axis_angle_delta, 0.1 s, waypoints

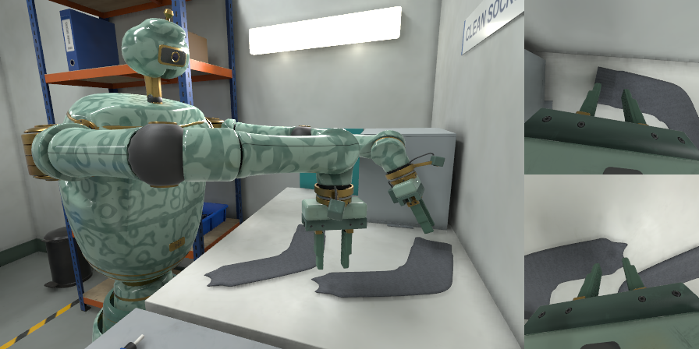R 610 -41 854, 0 0 -100, -86 -51 0, 38. L 773 224 859, 48 -6 -88, -7 -100 2, 38. Base. Camera 747 -562 1137, -47 86 -20, 88 47 -3

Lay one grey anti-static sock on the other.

right position: 0.6 0.2 -0.1; rotation: 0.00 0.03 -1.00 1.5
left position: 1.2 0.1 -0.1; rotation: -0.04 -1.00 0.00 1.8
base: 0.0 0.0 0.0
